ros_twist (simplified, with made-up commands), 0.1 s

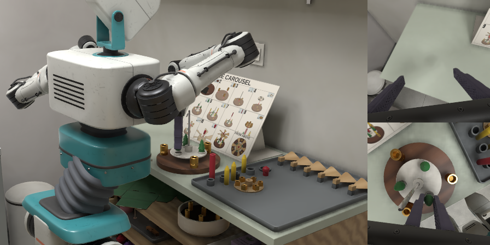R 361 42 79, 0 0 -100, -71 -70 0, 24. L 371 474 158, 47 17 -87, 34 -94 0, 128. Base. Camera -683 -1168 618, 64 72 -28, 75 -66 2

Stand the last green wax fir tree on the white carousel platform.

right_twist: {linear: {x: 0.003, y: -0.003, z: -0.013}, angular: {x: 0.00, y: 0.00, z: 0.00}}
right_gripper: {position: 0.022}
left_twist: {linear: {x: 0.000, y: 0.000, z: 0.000}, angular: {x: 0.00, y: 0.00, z: 0.00}}
left_gripper: {position: 0.128}
cmd_vel: {linear: {x: 0.000, y: 0.000}, angular: {z: 0.00}}
